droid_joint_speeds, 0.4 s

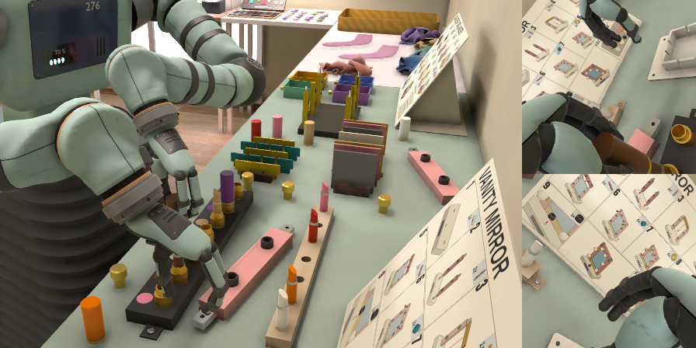R joints 48 59 -34 103 73 -81 58, 572 -261 136, 0 0 -100, 99 17 0, 40, tips 13 13 105, 20 65 105, 5 65 106. L joints 72 6 -59 96 67 -124 116, 441 -131 143, 0 0 -100, -98 20 0, 19, tips 12 -22 104, 20 -55 105, 5 -53 105. Torso joints 221. Base. Camera 889 -613 513, -48 76 -43, 84 54 1

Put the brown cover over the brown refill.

[0.00, 0.00, 0.00, 0.00, 0.00, 0.00, 0.00, 0.51, 0.000, 0.000, 0.000, 0.000, 0.000, 0.000, 0.000, 0.000, 0.000, -0.06, -0.01, -0.09, -0.07, -0.16, 0.17, -0.07, 0.95, 0.000, 0.000, 0.000, 0.000, 0.000, 0.000, 0.000, 0.000, 0.000, 0.000, 0.000, 0.000, 0.000]
